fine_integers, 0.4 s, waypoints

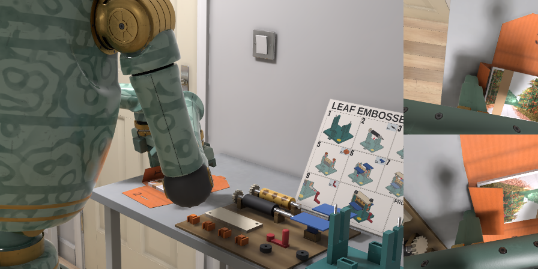R 425 -198 16, 18 -11 -98, 43 90 -3, 0. L 500 -40 16, 19 -7 -98, -43 -90 -2, 0. Camera -857 -823 558, 87 42 -27, 44 -90 1
42511,-19835,1597,6482,28679,-1082,0,49988,-4009,1610,30239,-6917,3186,0

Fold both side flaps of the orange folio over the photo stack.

42539,-19791,1444,6480,28688,-1084,0,49464,-5194,2781,28348,-6721,2394,19
